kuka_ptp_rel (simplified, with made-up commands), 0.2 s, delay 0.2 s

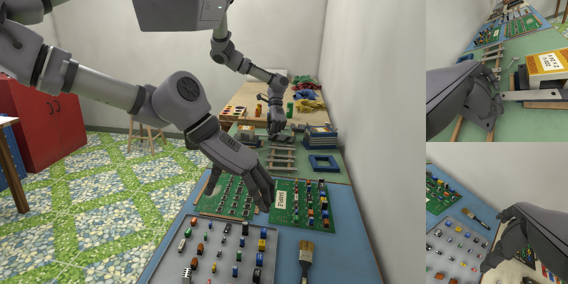R joints -66 53 136 -17 -39 66, 219 -351 1000, 0 -1 -100, 100 0 0, 96, tips 15 -12 123, 26 105 124, 5 106 125, -16 106 122, -40 102 103. L joints -17 43 79 87 -71 -85, 224 442 817, -21 -9 -97, -42 91 0, 3, tips 16 -32 109, 22 -57 109, 5 -43 74, -11 -40 66, -27 -37 59. Torso joints 618. Base. Camera 302 -812 1316, -25 88 -40, 96 27 -2

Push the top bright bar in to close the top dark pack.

R: PTP_REL {A1 0.47, A2 -0.88, A3 0.18, A4 0.85, A5 -0.15, A6 -1.53}
L: PTP_REL {A1 0.35, A2 -0.78, A3 -1.72, A4 -0.30, A5 0.19, A6 -0.86}
L: GRIP(0.0)
L: SET_thumb({thumb_x 0.0, thumb_y -2.1, thumb_z 0.1})
L: SET_index({index_x -0.2, index_y 1.8, index_z 0.1})
